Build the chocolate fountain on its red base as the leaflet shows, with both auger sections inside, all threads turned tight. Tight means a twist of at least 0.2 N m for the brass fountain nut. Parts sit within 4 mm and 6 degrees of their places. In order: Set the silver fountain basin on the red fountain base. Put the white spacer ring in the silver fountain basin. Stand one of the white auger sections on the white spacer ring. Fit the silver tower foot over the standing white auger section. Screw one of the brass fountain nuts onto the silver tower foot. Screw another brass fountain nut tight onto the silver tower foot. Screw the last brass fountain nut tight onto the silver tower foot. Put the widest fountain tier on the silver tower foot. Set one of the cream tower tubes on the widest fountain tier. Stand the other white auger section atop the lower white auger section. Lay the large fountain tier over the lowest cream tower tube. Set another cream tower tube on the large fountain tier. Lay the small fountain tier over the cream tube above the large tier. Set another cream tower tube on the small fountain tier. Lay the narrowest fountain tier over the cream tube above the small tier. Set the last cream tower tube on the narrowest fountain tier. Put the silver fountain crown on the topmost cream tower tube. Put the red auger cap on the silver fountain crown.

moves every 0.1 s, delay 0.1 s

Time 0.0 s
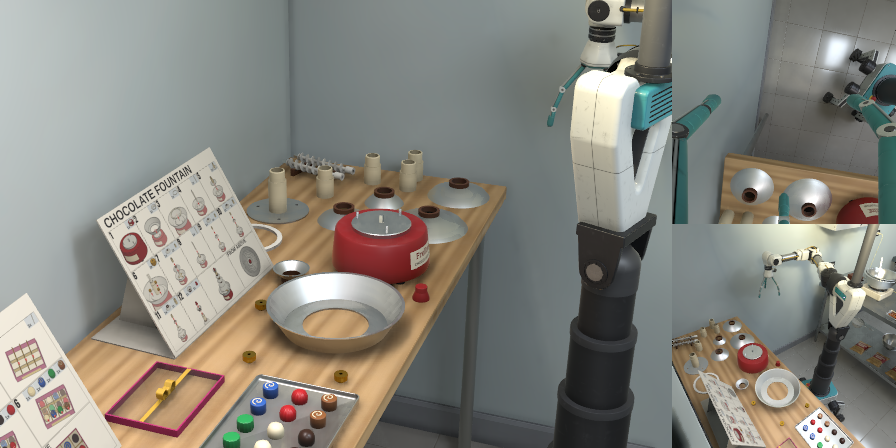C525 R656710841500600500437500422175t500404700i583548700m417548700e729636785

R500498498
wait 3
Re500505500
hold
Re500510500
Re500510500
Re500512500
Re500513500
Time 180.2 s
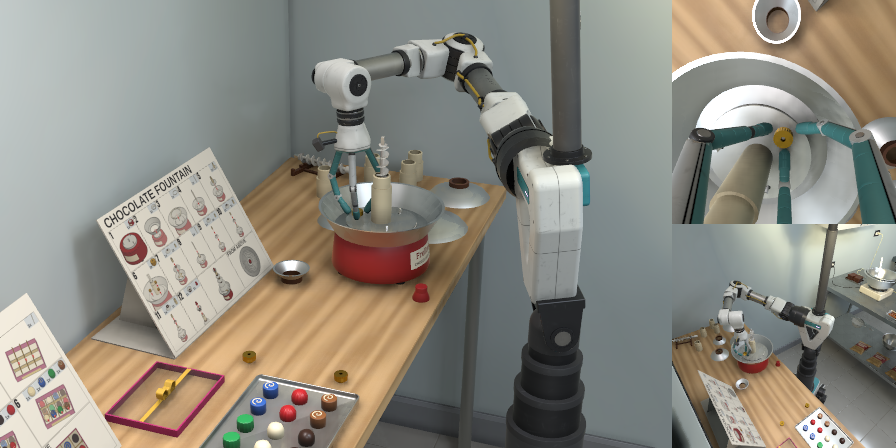C525 R518742788508600495506505600034t500476700i520512700m480512699e578672851

hold
R500495499
R500489500
R497479501
R494470503e498495498
R488461507
R484457510
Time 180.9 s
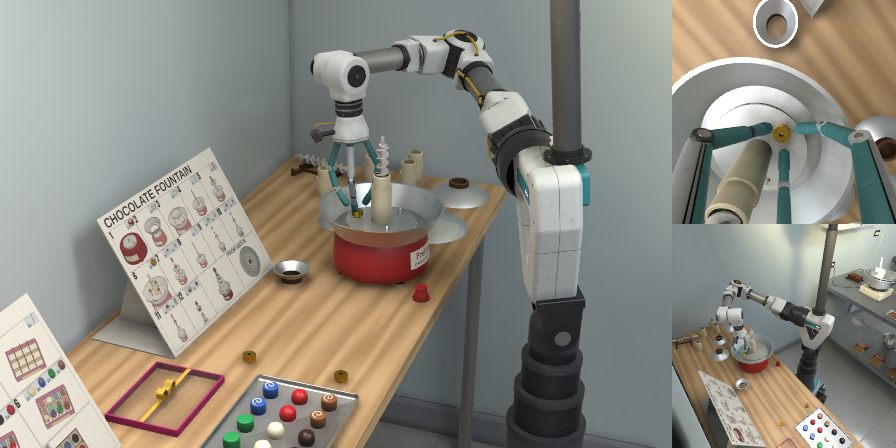C525 R517736789507600495506505600034t500476700i520512700m480512699e578671850

R483461511
R486468509
R491479506
hold
hold
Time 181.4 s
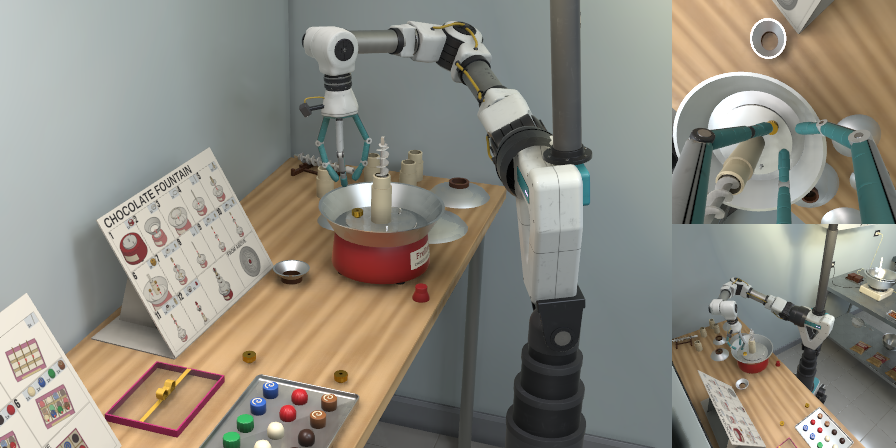C525 R511724792508600495506505600034t500476700i520512700m480512699e576665848

hold
hold
hold
R501493498t500496500i504502500m496502501
R501485498
R501472498m496502500
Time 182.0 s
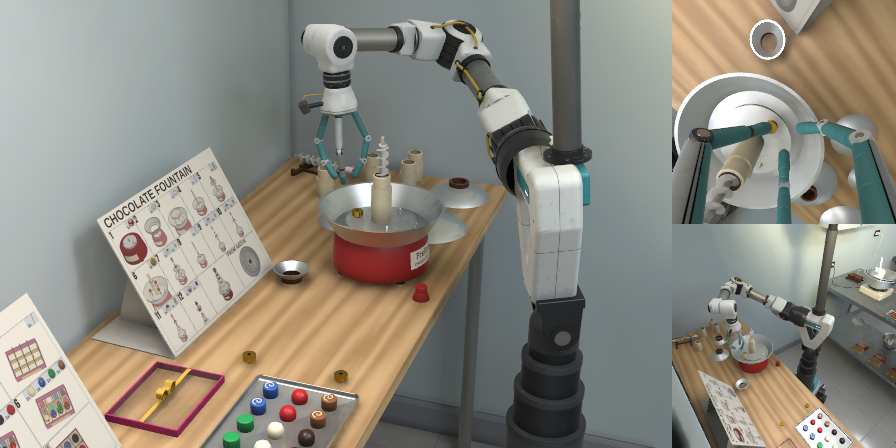C525 R511723793508600495506505600038t500474700i522513700m478513700e576664848

R501459499
R501446499e498481492
R501436499
R502430498e501464484
R502428498e506454479
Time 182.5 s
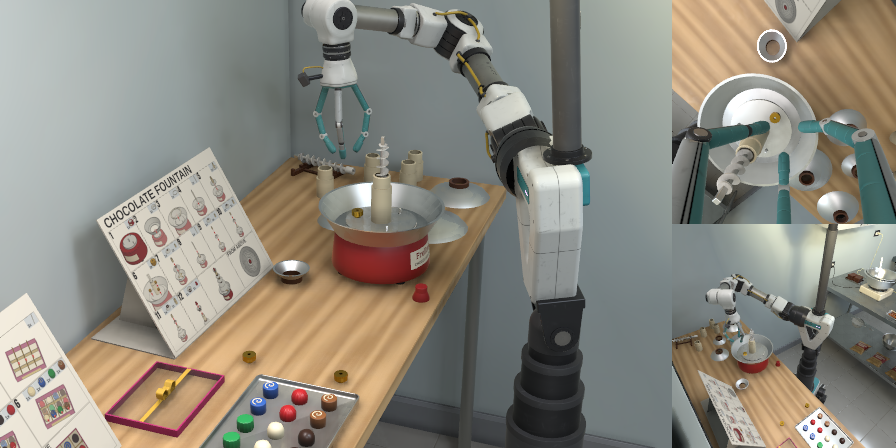C525 R510705793507600495506505600043t500472700i524514700m476514699e576658845

R502432498e511450476
R502439498e513452475
R502452498501500500500e513459477
R501465498e511469481
R501478499e508481488
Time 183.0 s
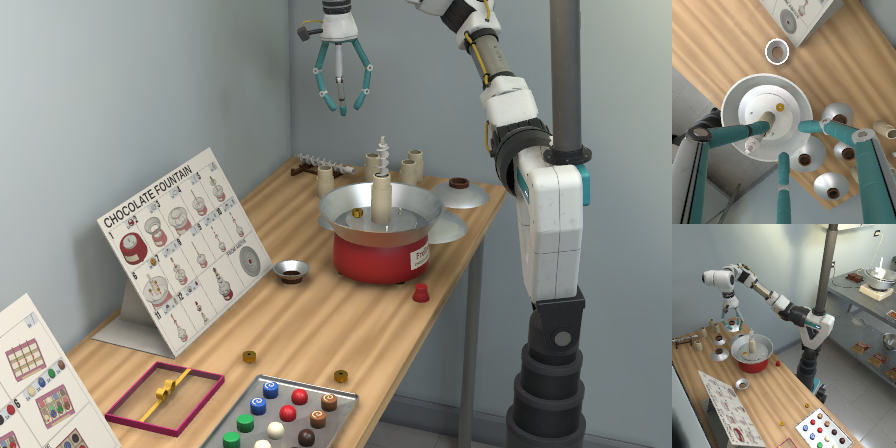C525 R511682792508600495506504600043t500472700i524514700m475514699e579640837

hold
hold
hold
hold
B500501500
B499506502
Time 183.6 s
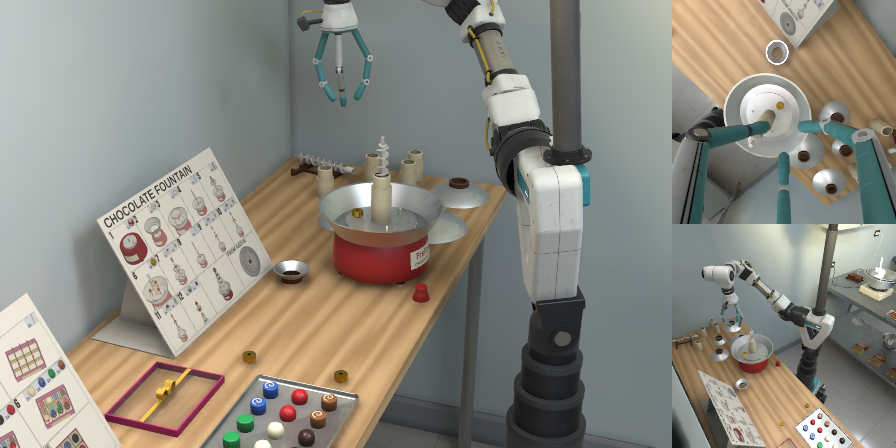C525 R510678792508600496506504600043t500472700i524514700m475514699e581634833

B497516505
B494528509
B492539512
B490548515
B488556518
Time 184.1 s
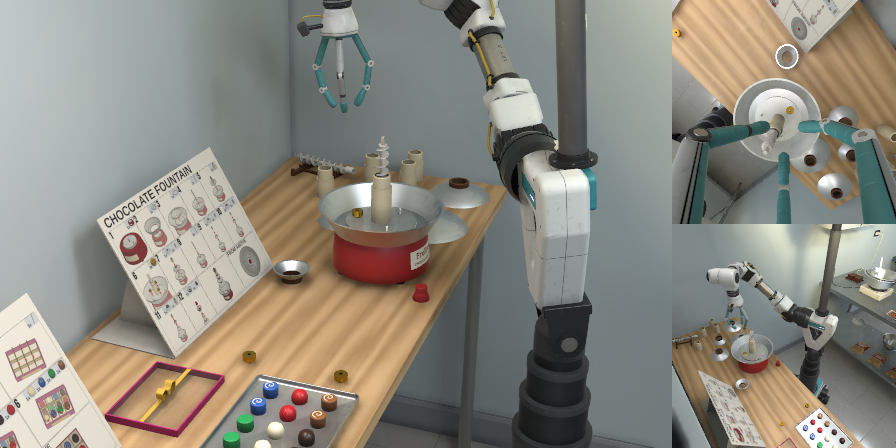C525 R511679781508600495504505600043t500472700i524514700m475514699e580633821

B487561520
B486564521
B486565522
B485565522
B486562521
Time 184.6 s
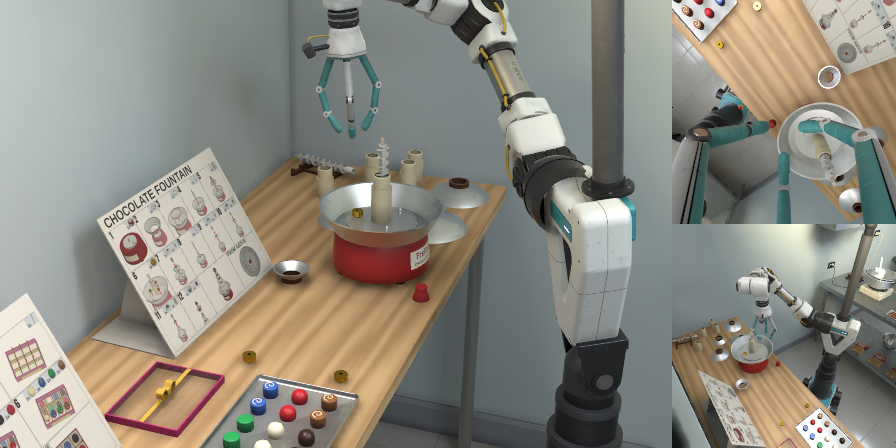C525 R516678735508600497496504600043t500472700i524514700m475514699e582634779

B487558519
B489551517
B491543514
B493533511
B496522507
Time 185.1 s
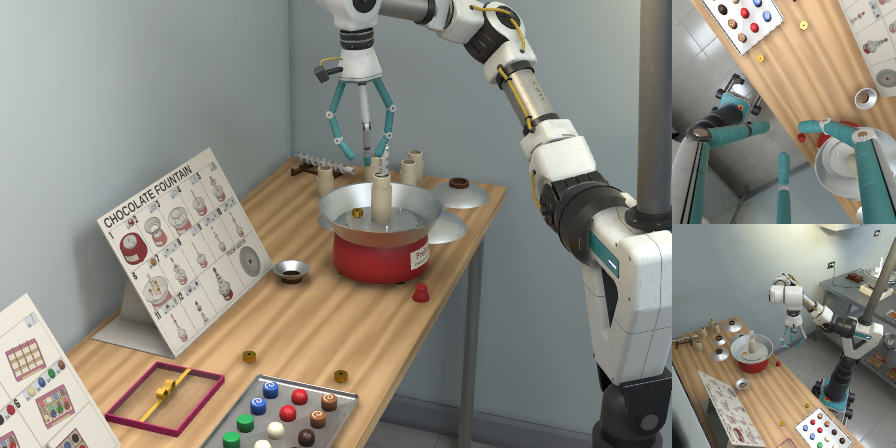C525 R521678704508600497490504599043t500472700i524514700m475514699e584635756

B498510504
hold
hold
hold
hold
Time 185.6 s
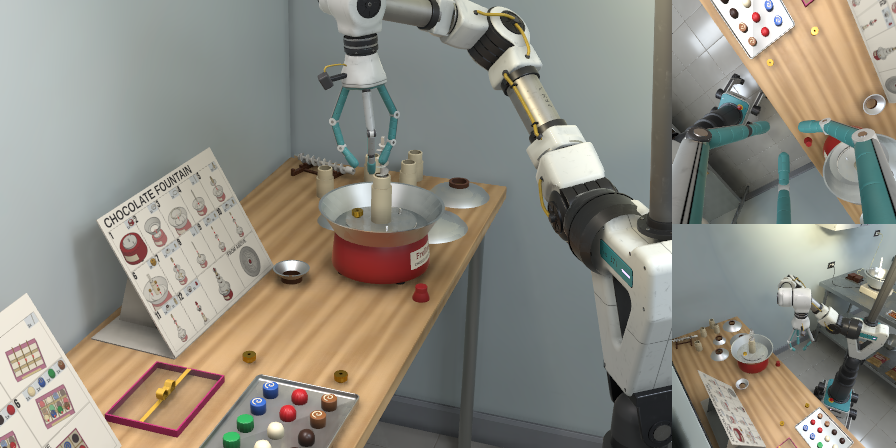C525 R522678698508600497488504599043t500472700i524514700m475514699e585635751

hold
R502503493500503500500 B500500500
R500511492500506500500
R497524490499512500500
R495535487499518499500
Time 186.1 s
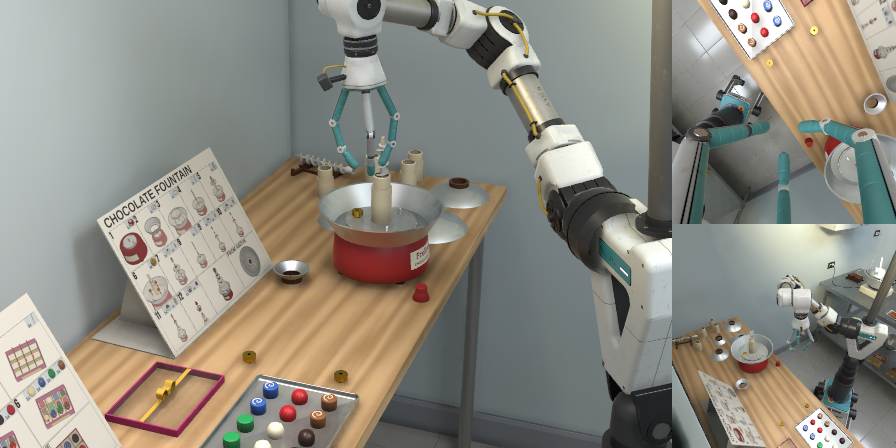C525 R522679697508600497491504599043t500472700i524514700m475514699e584635750

R493547481498524499500
R492556477498528499500
R491562475498531500500
R491564474498532500500
R491565474497533500500
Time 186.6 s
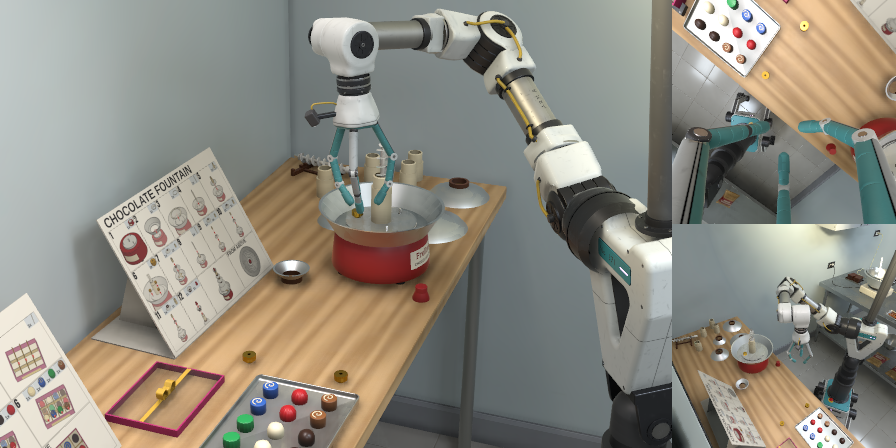C525 R518700689508599492525506597043t500472700i524514700m475514699e581638751

R492565474497533499500
R492566474497533499500
R491565473497533500500e481510496
R491565473498533500500
R492564474498533500500
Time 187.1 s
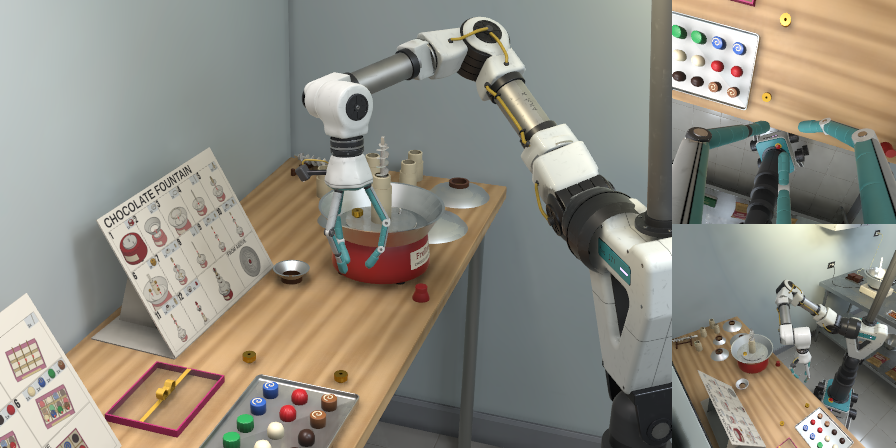C525 R515723680505599487560507579043t500472700i524514700m475514699e576640750

R493560476498530500500
R494553478497527500500
R495541483498521500500
R497529487498516500500
R499517492
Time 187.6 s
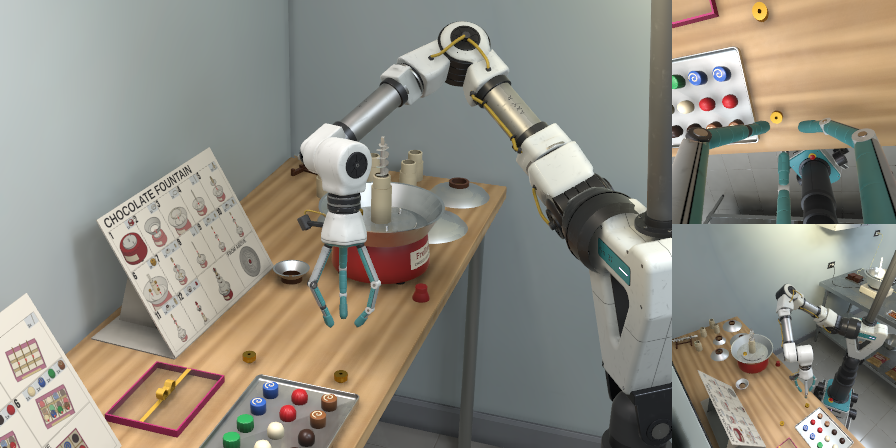C525 R511746671500599484586508550043t500472700i524514700m475514699e567641744

hold
hold
hold
hold
R501499497
R500499495
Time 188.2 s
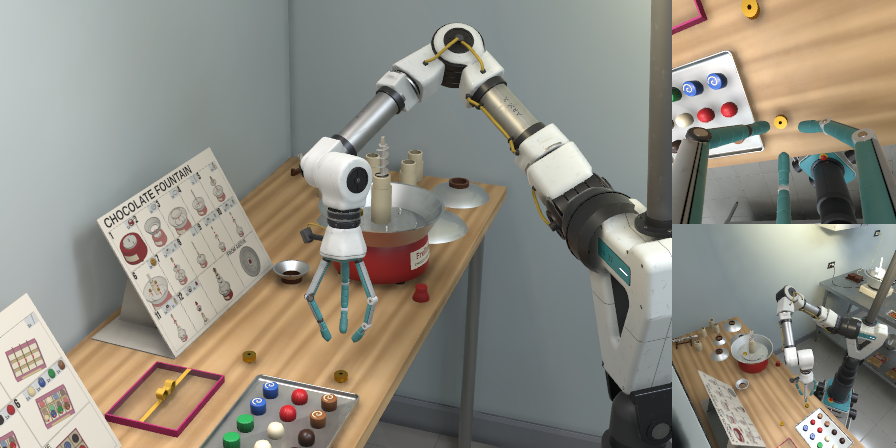C525 R510750669499599483590508543043t500472700i524514700m475514699e565641742

R500499492
R500499490
R500499490
R501499491
hold
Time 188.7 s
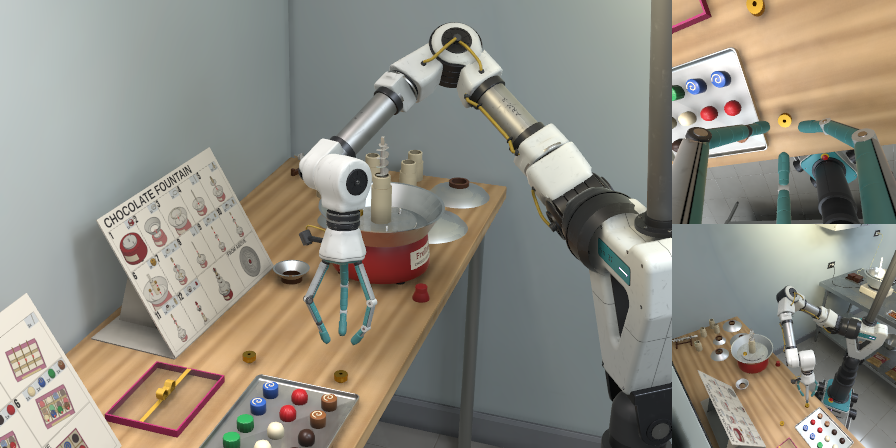C525 R510750667499599483590509543043t500472700i524514700m475514699e564640740

R501499496
hold
hold
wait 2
R501503499
R501509499
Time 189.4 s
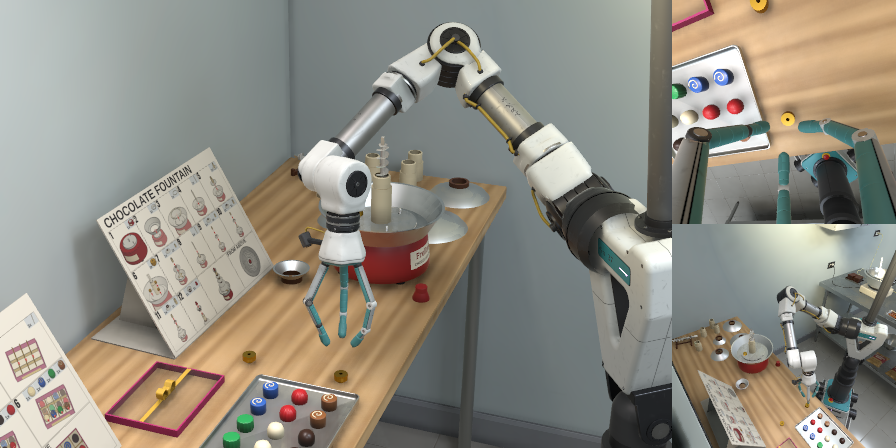C525 R510751665499599483590508543043t500472700i524514700m475514699e563640739

R501519498
R501527497
R502534497
R501536497
R501533497
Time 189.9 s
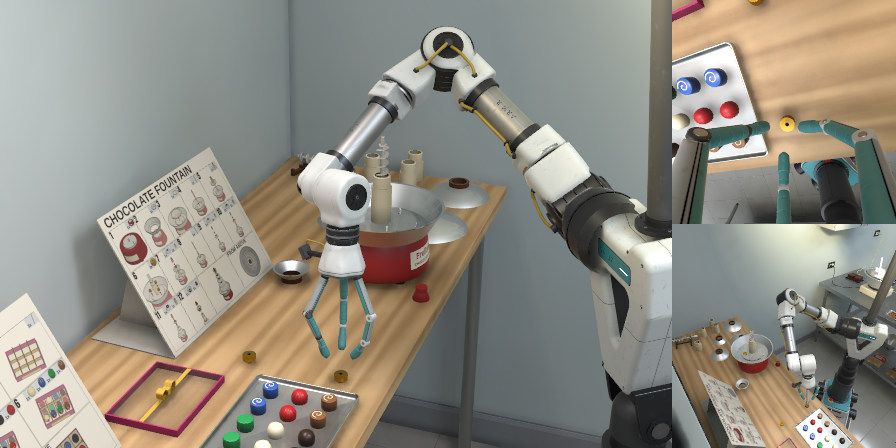C525 R510758665499599483590508543043t500472700i524514700m475514699e559642738

R501527497
R501519498
R501512498
hold
R501502499
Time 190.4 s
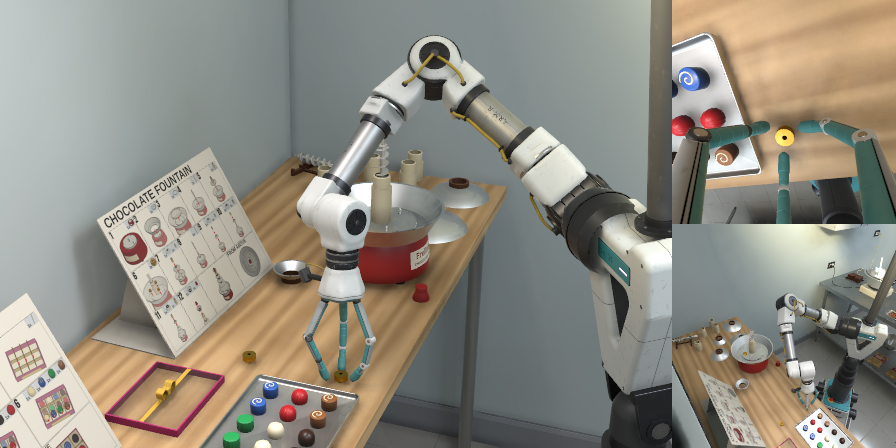C525 R510768664499599483590508543043t500472700i524514700m475514699e554645735

hold
hold
Rt500506500i495497500m505497500
Rt500512500i491494500m510495500
Rt500507500i491494500m510494500
Rt500506500i496497500m504498500
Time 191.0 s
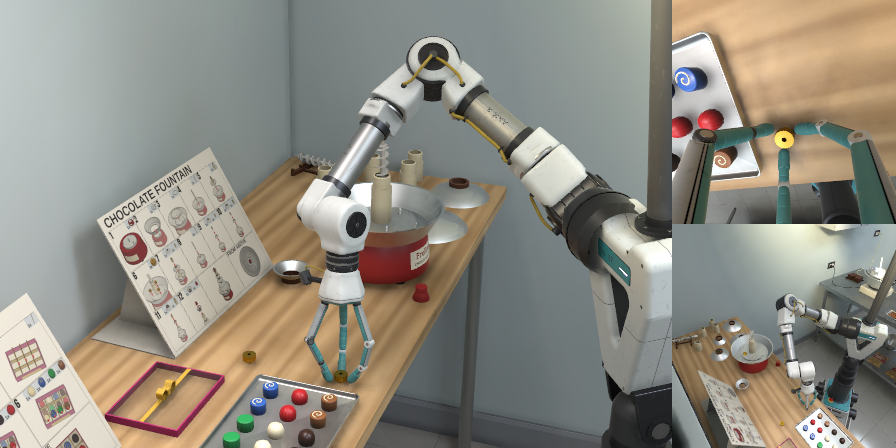C525 R510769664499599483590508543027t500481700i517510700m482510700e554645735

Rt500503499i498499499m502499499
Rt500509497i491495496m508495496
Rt500513495i484491493m516490493
Rt500514495i482489493m518489493
Rt500516494i480488491m521488491
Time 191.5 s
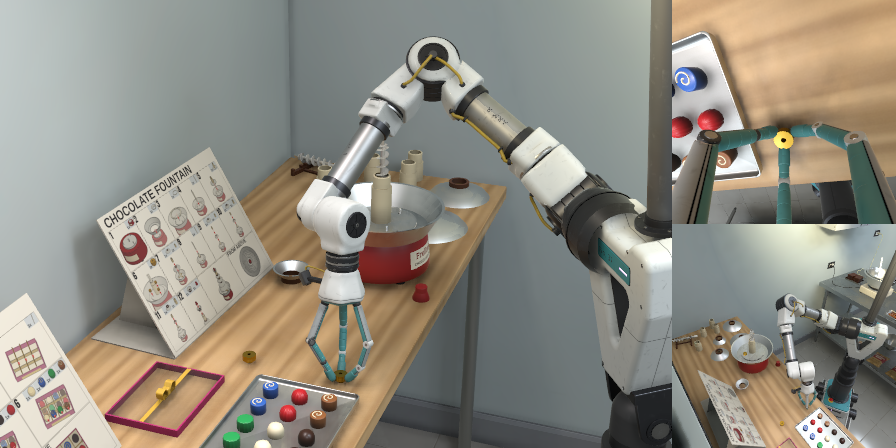C525 R510769664499599483590508543019t500485699i514508698m486509698e554645735

Rt500517494i478486491m523486491
hold
Rt500517494i477486490m522486490
hold
Ri479487491m520486491
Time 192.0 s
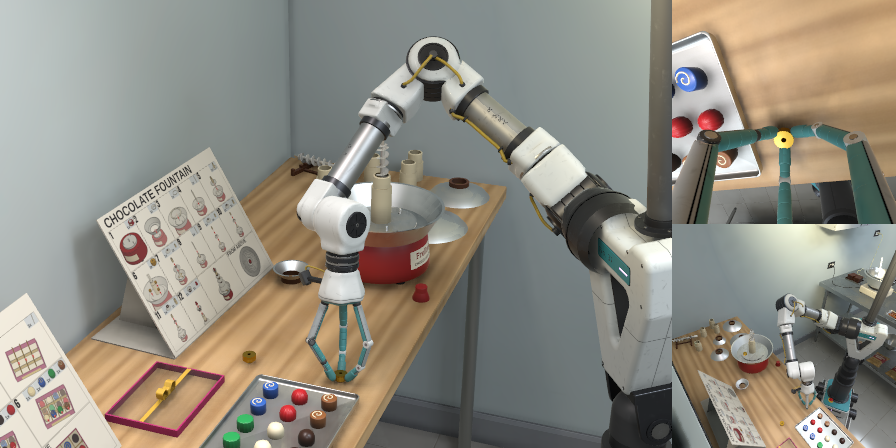C525 R510769664499599483590509543018t500485698i513508698m487509698e554645735

Rt500516494
R502497499
R502493499
R502486499
R501477499
R502469503500501500500
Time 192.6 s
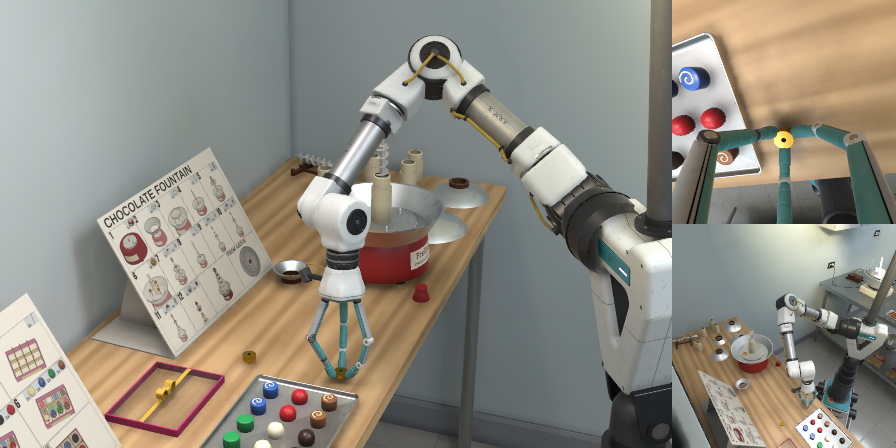C525 R510767664499599483590509543018t500485698i513509698m487509698e555645735

R504462508500502500500t500517494i478486490m521486490
R507458518500503500500
R510456529500505500500e539499535
R513455540500507500500
R516456550500509500500
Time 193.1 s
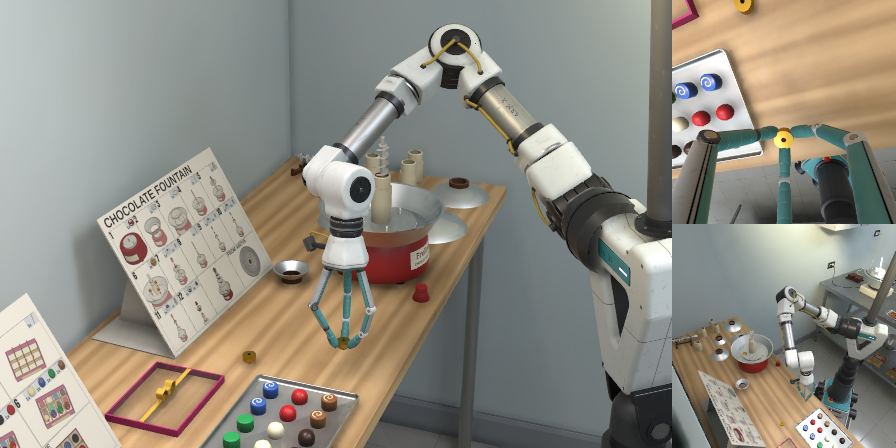C525 R511753670498598483591509540018t500485698i513508698m487509698e564641742

R517456555500510500500
R519457558500510499500
R519457559501510499500
R519458560501510499500
R519458560501510499500
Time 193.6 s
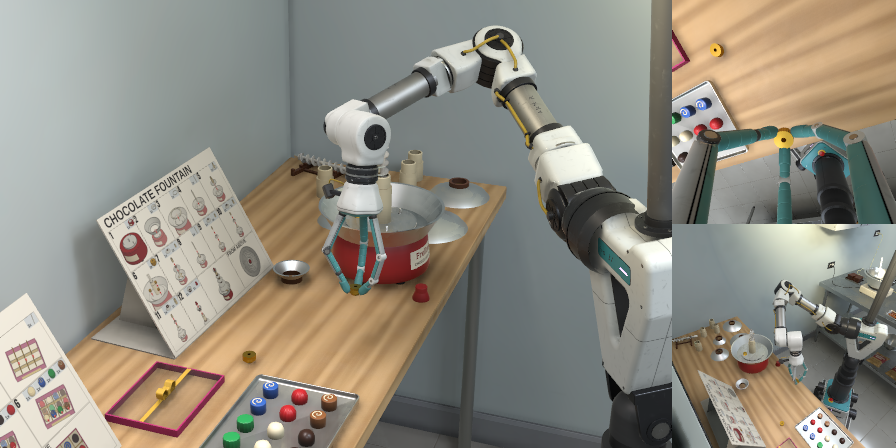C525 R517736692495598482596510527018t500485698i513508698m487509698e586646759

R519457559501511499500
R519457560501511499500e549510515
R519457560501511499500
R520456561501511499500
R520456561501510500500m521485490
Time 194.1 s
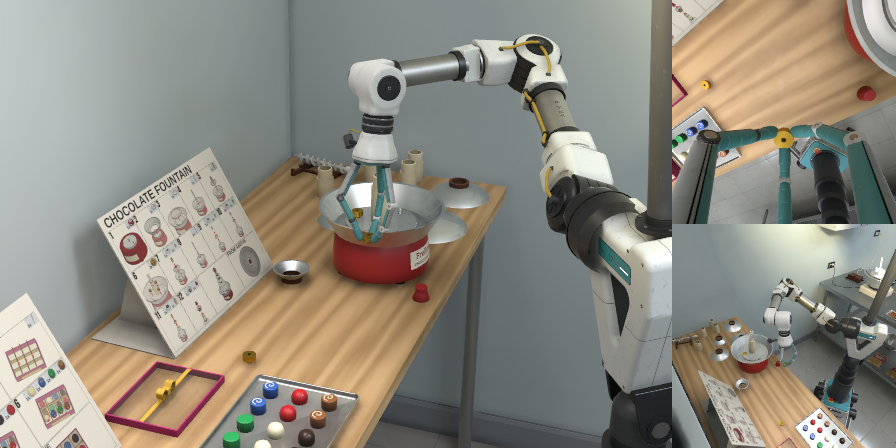C525 R523720715493598483599509513018t500485698i513508698m487509698e606652768

R519456561501511500500
R519457561501511499500
R519457560501511499500
R519456560501510499500
R519456560501510500500
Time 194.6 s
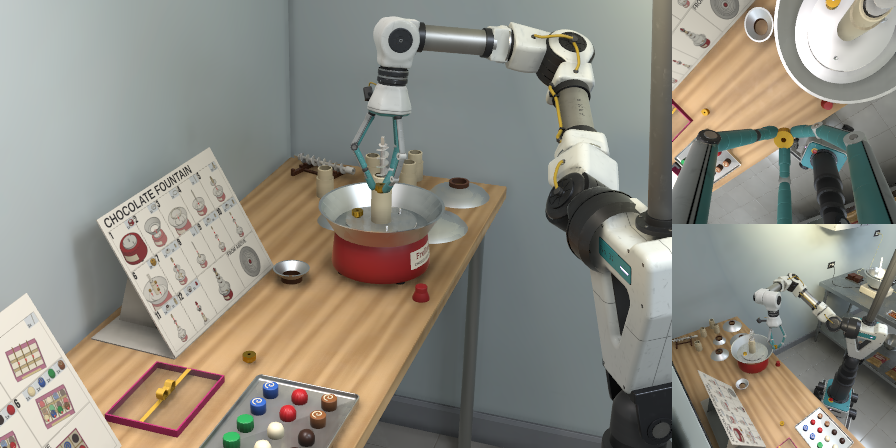C525 R530703741491598484600509498018t500485698i513508698m487509698e624649767

R519456560501510500500
R519459561501511500500
R520463561501511500500
R520472563501511500500
R521481565501512500500
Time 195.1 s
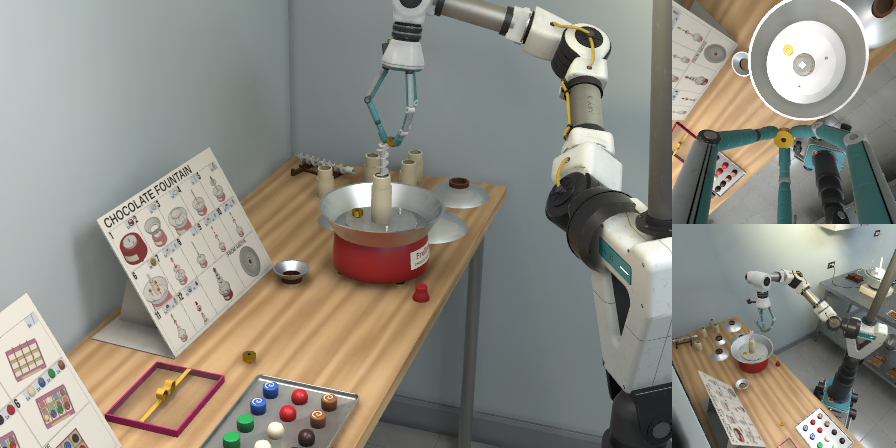C525 R536689763489598486598509485018t500485698i513508698m487509698e629646765

R521495564501512500500
R519509561501511499500
R517525552501509499500
R513539541501507499500
R510552528501505500500
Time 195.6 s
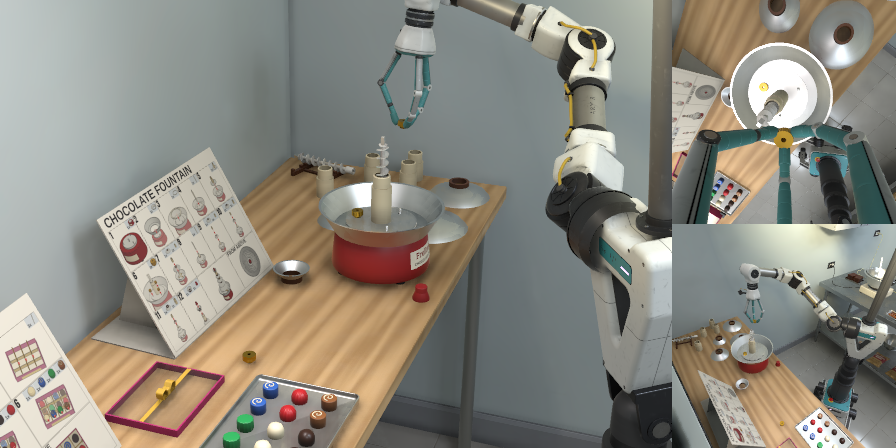C525 R543691787487598487595509471018t500485698i513508698m487509698e632648766

R507562518
R504568510501502500500
R502570505
R500567501500501500500
R499562498
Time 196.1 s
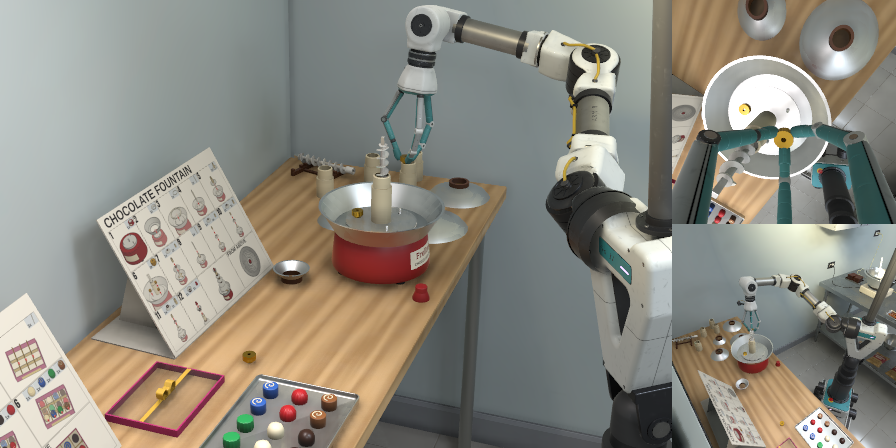C525 R544715794487599489594509468018t500485698i513508698m487509698e637657769

R497552496i478485490m520484490
R496542494
R496530494
R497521495
R499512496
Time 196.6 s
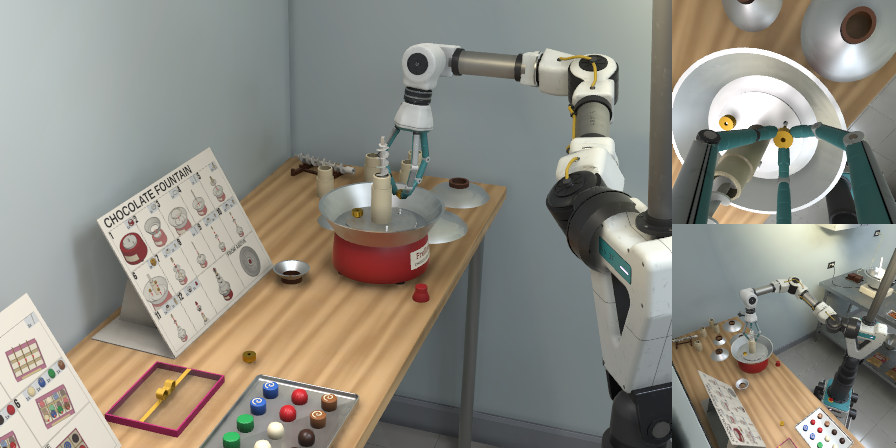C525 R543734793487598488594508467018t500485698i513508698m486508698e638663771

R499506497
hold
hold
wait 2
R501499500501500500500t500518494i479485490m522485490
R501501500
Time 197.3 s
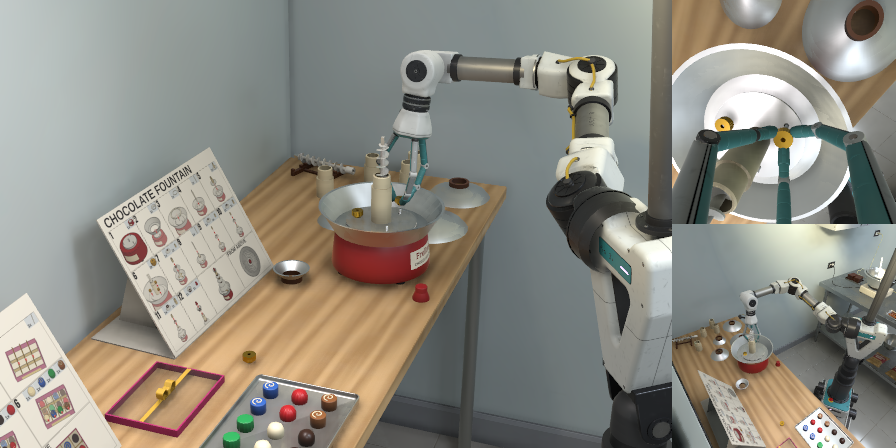C525 R542736792487598488594509467018t500485698i513508698m486508698e638664771

R501503500502500500500
R500505499502500499500
R500506499
R500506499m521486490
R501506499
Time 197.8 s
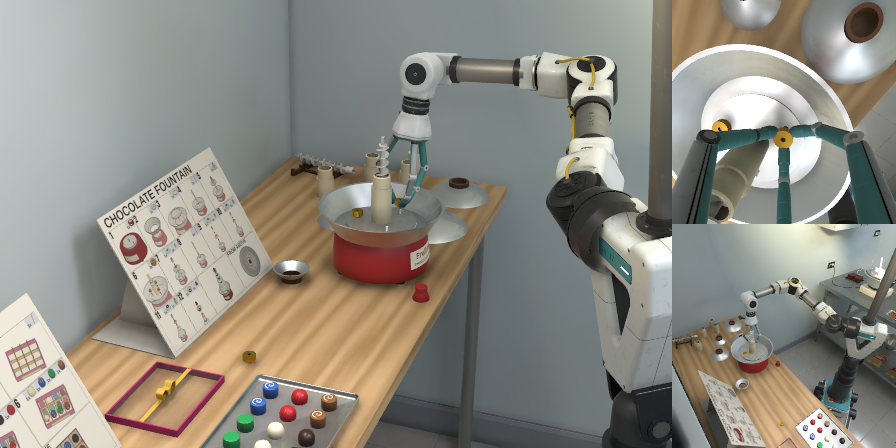C525 R542738792488599490594509467018t500485699i513508698m487508698e637664771

hold
R501502499
hold
hold
hold
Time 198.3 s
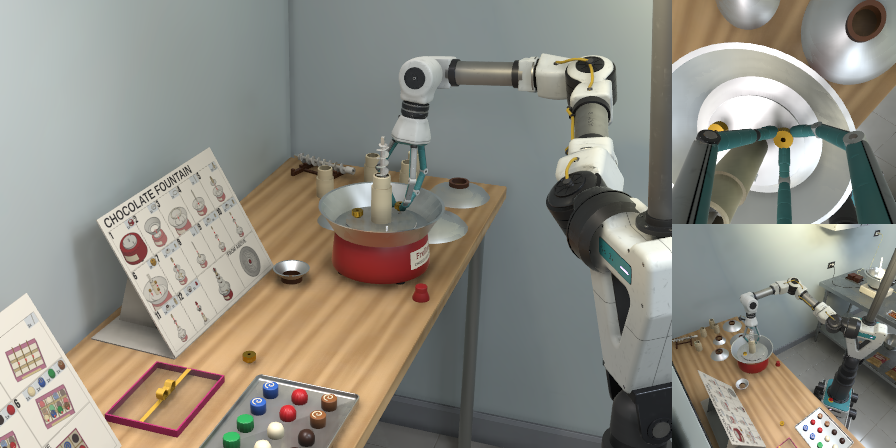C525 R542740792488599491594508467018t500485699i513508698m487508698e637664772

hold
Rt500517494m520485491
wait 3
R500500499501500500500
R500502499502500500500
R500503499
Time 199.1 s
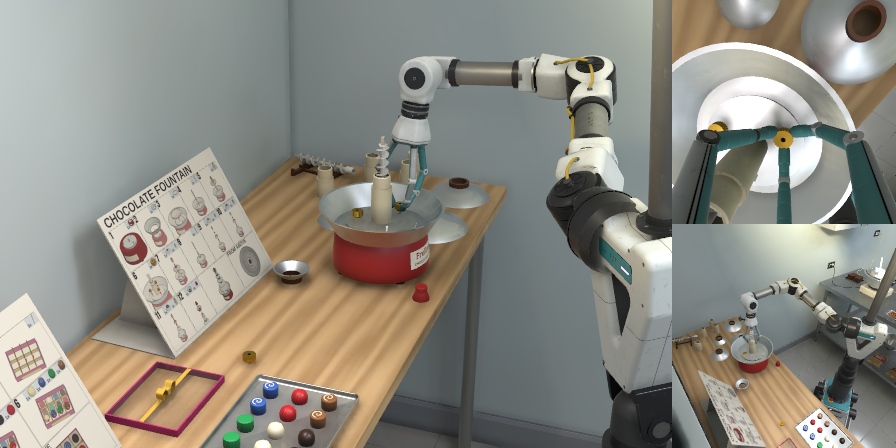C525 R542740792488599491594508467018t500485698i513508698m487508698e637664772

R500504499
R500503499501502500500
R500501499501504501500
R500501499500510500500
R500501499500516500500t500518494i479484490m521484490e501501500
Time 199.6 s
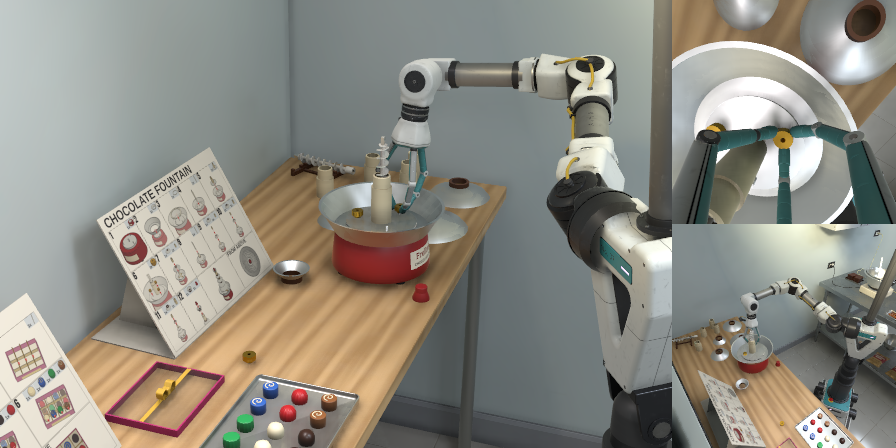C525 R542741792488599493593509466018t500485698i513508698m487508698e637663771

R500501499500524500500
R500501498500530500500
R500501498500534501500
R500501498500534501500
R500501499500529501500
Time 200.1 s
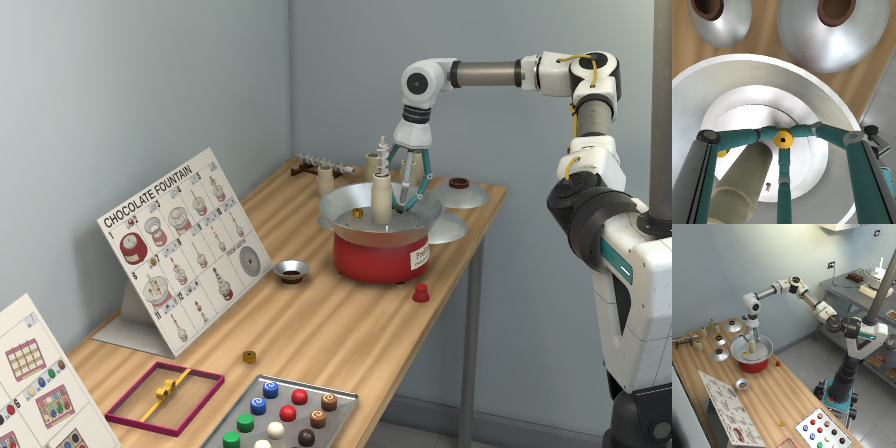C525 R542741792487599497580509440018t500485699i513507698m487508698e639661770

R500500499499521501500t500514495i483489493m515487493
R501500501498505503500t500505498i494496498m505496498
R501499502496487506500t500499500i500501500m499500500
R501499503496463506500t500499500i501501500m499501500e503528509
R500499504497442504500t500498500i501500500m499500500
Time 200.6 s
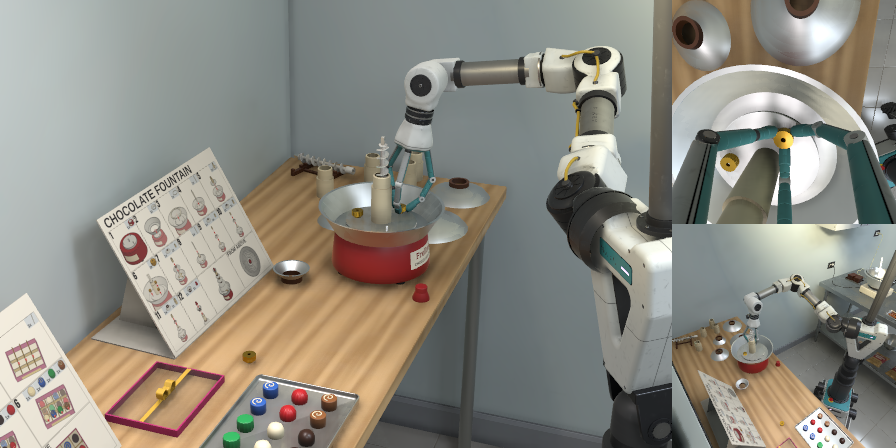C525 R542741792484599498565509425021t500484698i514508698m486509698e641659769

R498499503499428502500
R497498502500422501500m501500500
R497498501500426501500e465525513
R498498500500439500500t500500501i502501501m499501500
R500498499500472500500t500501500i497499500m503498499
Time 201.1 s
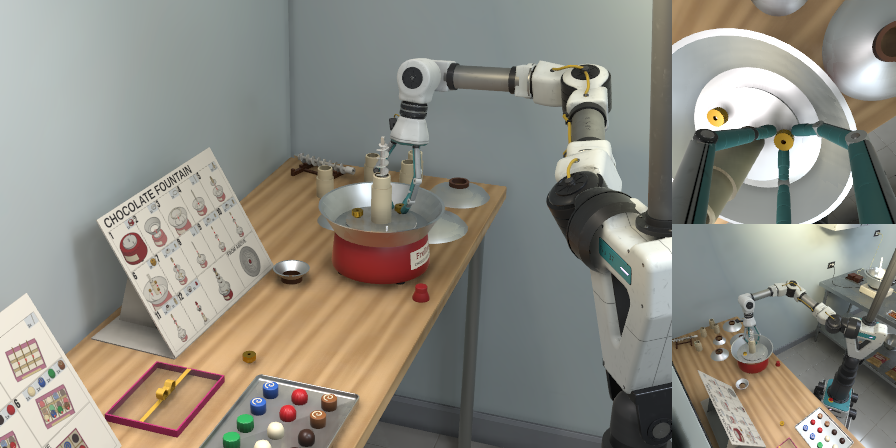C525 R542741793490598482599511500025t500482698i516509698m483510699e634669774

R502498498500508500500t500508498i489494497m512493497
R504497498500542500500t500515494i479488492m521488492
R505497497500564500500i483490493e529486491
R505498496500576500500t500505498i491498497m510493496e530481489
R504497495500579501500t500503500i492499498m508492497e527477487
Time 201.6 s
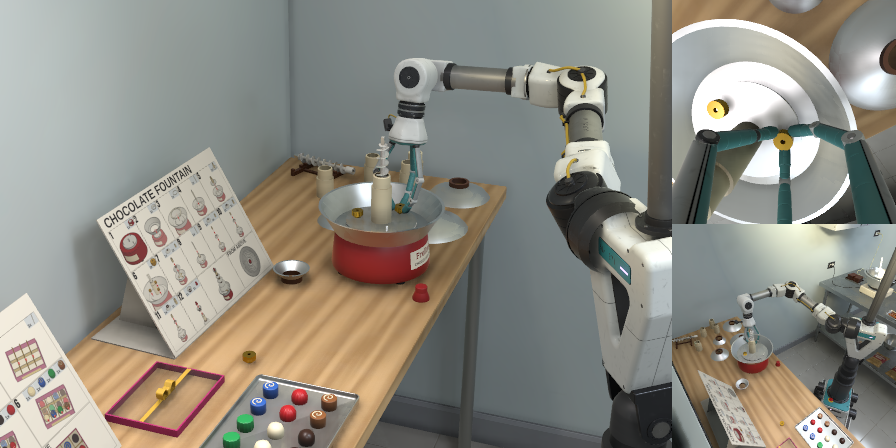C525 R542742793489598483599510494018t500486697i513505698m485510699e635669773

R503497495500574501500i491500497
R501498495499561501500t500503499i493499498m506494498
R500498497499528501500t500501499i497499499m502498499
R500498499499492501500t500500499i500499500m500501500
R499498501500458500500t500499500i500501500m499501500
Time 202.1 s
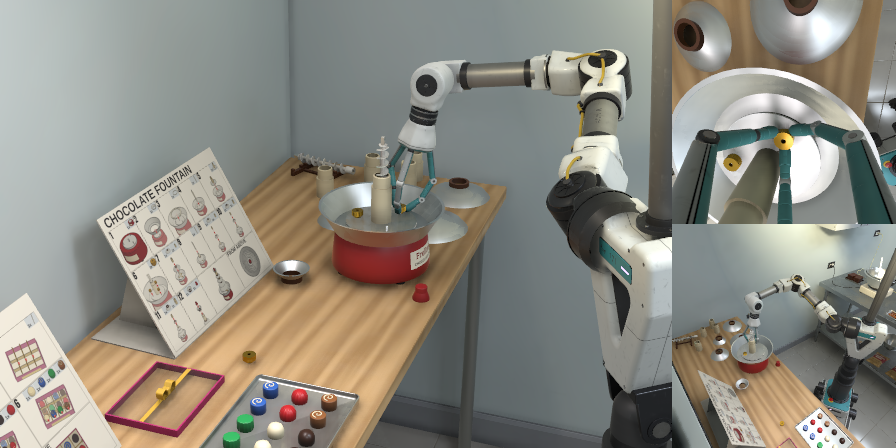C525 R542741792480598498559511420020t500485698i514506699m485511699e643659769

R499499502500436500500e480532516
R498499502500424500500
R497499502500421500500
R497499501500426500500i499498499
R497499500500439500500t500499502i500501501m500497501
